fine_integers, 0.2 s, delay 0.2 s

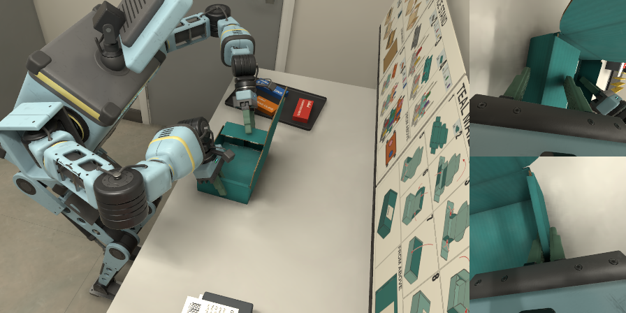R 499 -110 35, 42 -2 -91, -5 -100 -1, 8. L 519 125 77, 31 -61 -73, -4 -78 63, 59. Base. Camera 702 -868 893, -17 71 -68, 96 26 4
49925,-10985,3471,30616,-847,6794,834,51877,12499,7671,24312,847,4067,5860,0,0,0

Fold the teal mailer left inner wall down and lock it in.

49923,-10993,3348,30713,-955,6644,533,51643,11120,5950,26946,403,5808,5355,2,3,0
